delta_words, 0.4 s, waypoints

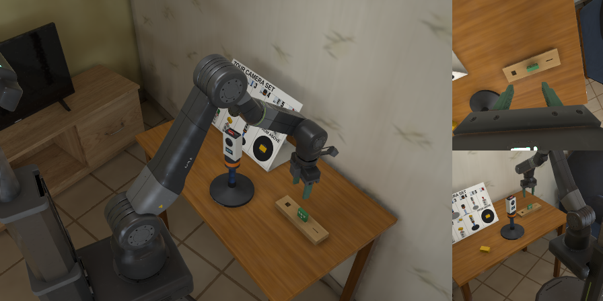R 246 1001 910, -1 100 1, 34 1 -94, 59. Base. Camera 1165, 0 68 74, 100 0 0

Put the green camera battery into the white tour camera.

R right 20 down 79 near 12 ccw 15 B501500500
